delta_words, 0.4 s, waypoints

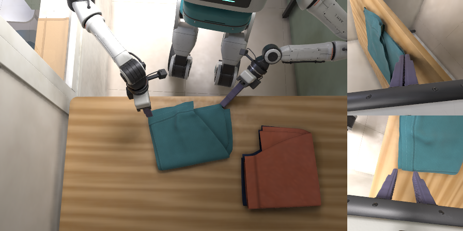R -94 1097 313, 10 98 -16, 18 -17 -97, 39. L 206 1172 357, -58 61 -53, 45 79 41, 2. Base. Camera 1193, 0 97 25, 100 0 0

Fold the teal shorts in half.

R right 0 L left 1 away 4 tipaway 1 cw 1 tipright 1 close 2 B500500500
